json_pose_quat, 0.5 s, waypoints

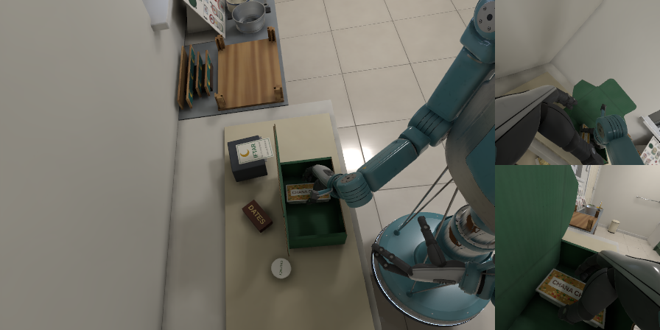R 448 -263 58, 46 -9 -88, -31 -95 -7, 66, tips 15 6 124, 21 87 126, 4 87 125. L 342 -4 228, 9 -99 -9, -97 -11 24, 96, tips 15 12 123, 21 -106 124, 4 -106 125. Base. Camera 627 148 1001, -3 -52 -85, -93 33 -16
{"right": {"position": [0.448, -0.263, 0.058], "rotation": [0.006, 0.957, -0.159, 0.242], "gripper": 0.066, "thumb": [0.015, 0.006, 0.124], "index": [0.021, 0.087, 0.126], "middle": [0.004, 0.087, 0.125]}, "left": {"position": [0.342, -0.004, 0.228], "rotation": [0.511, 0.601, -0.428, 0.440], "gripper": 0.096, "thumb": [0.015, 0.012, 0.123], "index": [0.021, -0.106, 0.124], "middle": [0.004, -0.106, 0.125]}, "base": [0.000, 0.000, 0.000]}

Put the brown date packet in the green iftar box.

{"right": {"position": [0.447, -0.281, 0.175], "rotation": [-0.065, 0.963, 0.020, 0.259]}, "left": {"position": [0.341, -0.004, 0.228]}}
